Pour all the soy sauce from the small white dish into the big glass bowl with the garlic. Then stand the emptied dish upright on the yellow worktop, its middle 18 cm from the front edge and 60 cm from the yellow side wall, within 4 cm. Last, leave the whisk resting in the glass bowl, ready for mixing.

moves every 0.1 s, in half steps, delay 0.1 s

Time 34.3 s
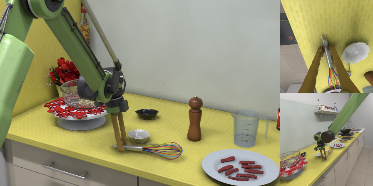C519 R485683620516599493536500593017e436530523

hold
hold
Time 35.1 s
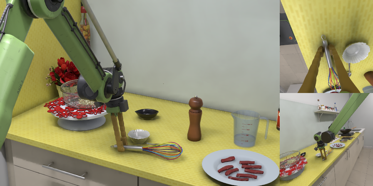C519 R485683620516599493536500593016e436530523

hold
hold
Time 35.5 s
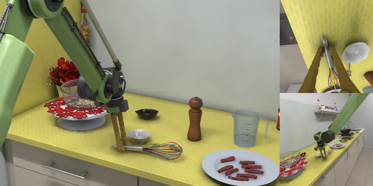C519 R485683620516599493536500593016e436530523

R491430504502484499500
R487410506502480499500
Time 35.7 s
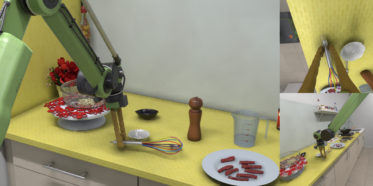C519 R484677620516599494532501595016e435528521

R484396507499478498500
R482390508499476498500
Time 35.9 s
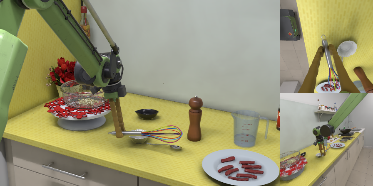C519 R483667621516599496524500597016e433524516

R477392513500472500500
R471394518501466502500
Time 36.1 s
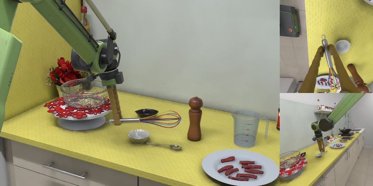C519 R481655623517598497515501599016e430519511

R462408524501464502500
R456424529501462502500
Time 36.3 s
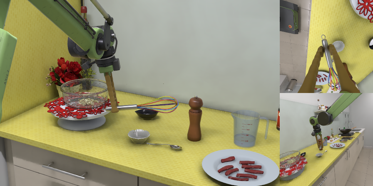C519 R477645625516599499502501600016e427515506

R451444531502462504500
R447458533500462504500
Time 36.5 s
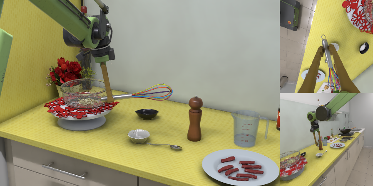C519 R473637629516599501487501599016e425513503

R445470534500462504500
R443480535500462504500
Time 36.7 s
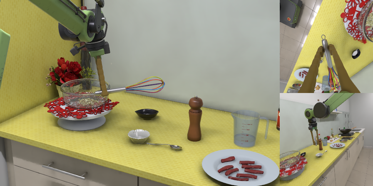C519 R467634632514599503473501596016e423513502

R441484536500462504500
R442484537499462503500
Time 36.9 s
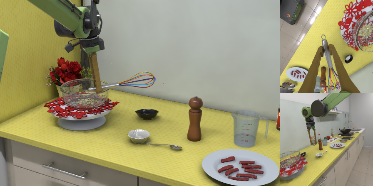C519 R461632636511599505460500591016e421513503

R442486537499462503500
R441486536498462505500
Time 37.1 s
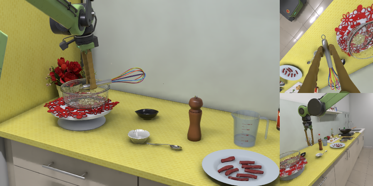C519 R455630641510599505447501585016e420514505

R441486534498462505500
R441486536497464503500
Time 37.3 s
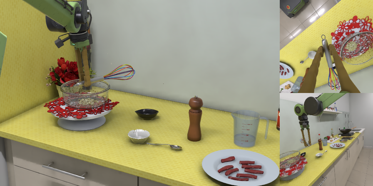C519 R449629645507600506435500576016e418515507

R438492537494466507500
R434498539489466509500
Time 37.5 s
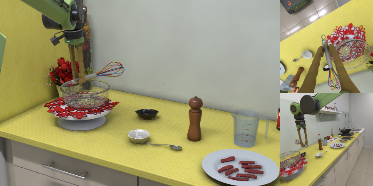C519 R442628649505600505426501567016e417516510

R435510536483472512500
R438516533480478514500
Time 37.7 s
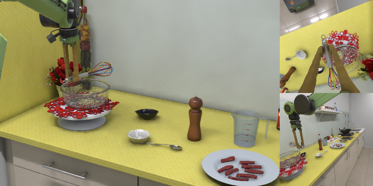C519 R435629653501600500418501557016e416519515

R451516527482484513500
R464512518485490511500
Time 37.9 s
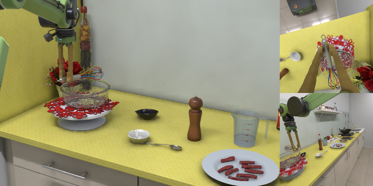C519 R429631657496600492414501551016e415525522

R481506506
R494500501
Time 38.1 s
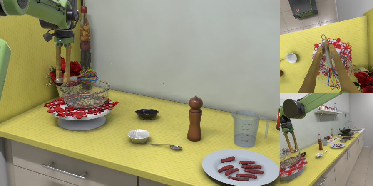C519 R426632659493599487412500548016e415530528

hold
R499496498
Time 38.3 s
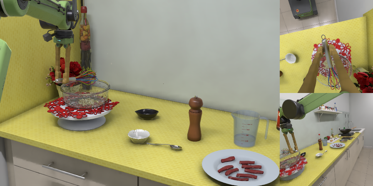C519 R426632659493599487412500548016e415530528

hold
hold
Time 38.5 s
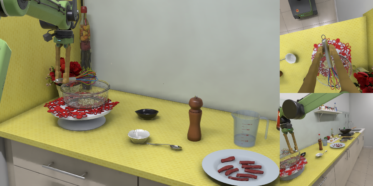C519 R426632659493599487412500548016e415530528

hold
hold
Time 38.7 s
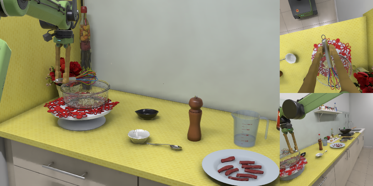C519 R426632659493599487412500548016e415530528

hold
hold
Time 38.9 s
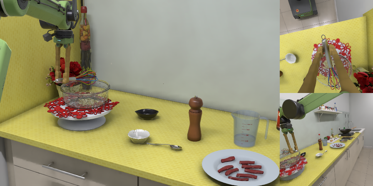C519 R426632659493599487412500548016e415530528

hold
hold
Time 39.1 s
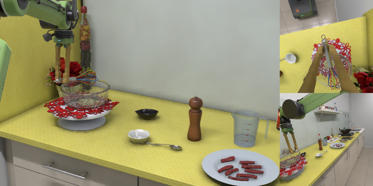C519 R426632659493599487412500548016e415530528

hold
hold
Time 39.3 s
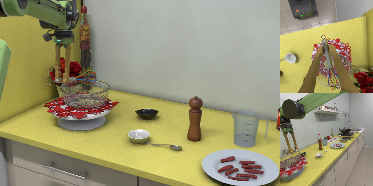C519 R426632659493599487412500548016e415530528

R499500498
R501510502496500502500
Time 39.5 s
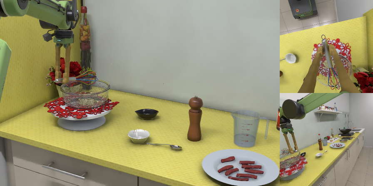C519 R426632659493599487412500548016e415530528

R503524507491500504500
R505534511489500505500
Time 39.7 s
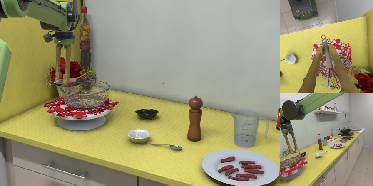C519 R426634659492599485412500548016e415531529

R504536509491500504500
R502528505495500502500
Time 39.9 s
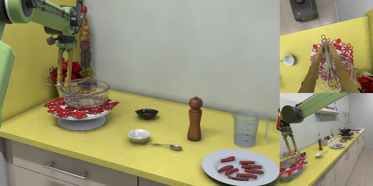C519 R427638661490598481412500548016e416536534

R502522504
R501512502
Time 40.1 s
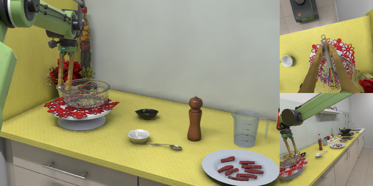C519 R427642662489597479412500548016e417539536

hold
hold
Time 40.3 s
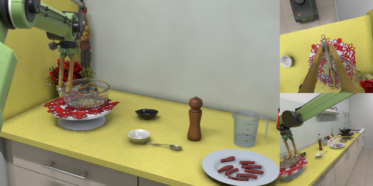C519 R427643662489597479412500548016e417540537

hold
hold
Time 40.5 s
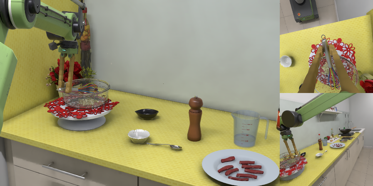C519 R427643662489597480412500548016e417540537

hold
R499496498500500500528
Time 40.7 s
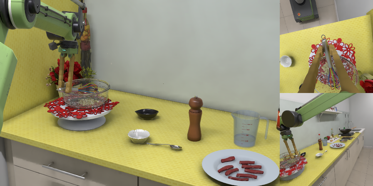C519 R427643662489597480412500548016e417540537

hold
hold
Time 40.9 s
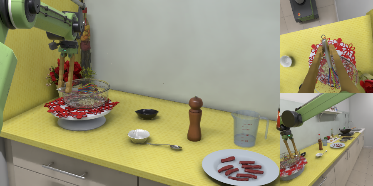C519 R427643662489597479412500548018e417540537

hold
hold
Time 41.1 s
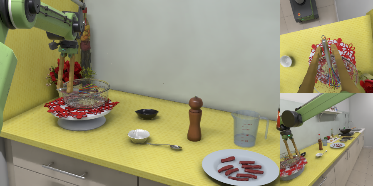C519 R427643662489597479412500548033e417540537

hold
hold
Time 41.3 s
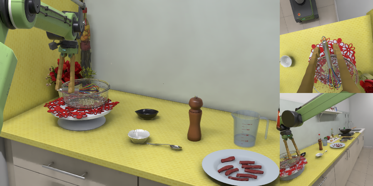C519 R427643662489597479412500548044e417540537

R501484502
R502466505500500500507
